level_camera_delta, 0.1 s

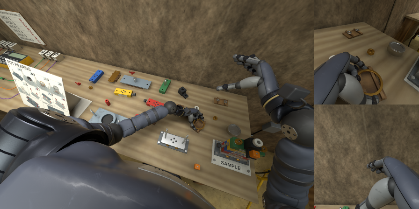R 235 266 292, -53 53 66, 50 -43 75, 96, tips 15 -12 123, 21 106 124, 4 106 125, -13 107 122, -28 104 102. L 250 657 283, 51 68 -53, -72 0 -69, 43, tips 15 -7 124, 15 -87 125, 6 -43 72, -10 -40 64, -21 -39 57. Base. Camera 678, 0 84 54, 100 0 0

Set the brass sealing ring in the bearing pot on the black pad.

R500500500 L500498500500500500485t500490500i500509500m500500497r500500497l501500497
